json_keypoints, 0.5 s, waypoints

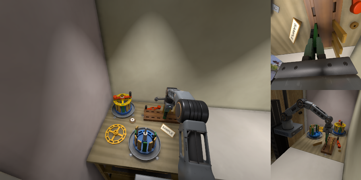R 628 -16 148, 0 0 -100, 100 1 0, 8. Base. Camera 27 177 769, 80 10 -59, 12 -99 0
{"arm": {"points": [628.1, -16.5, 267.9, 614.0, -16.6, 147.9, 642.0, -16.3, 147.9]}, "base": [0.0, 0.0, 0.000]}

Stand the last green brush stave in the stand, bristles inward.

{"arm": {"points": [575.3, 41.3, 311.1, 565.1, 41.2, 191.1, 585.1, 41.4, 191.1]}}
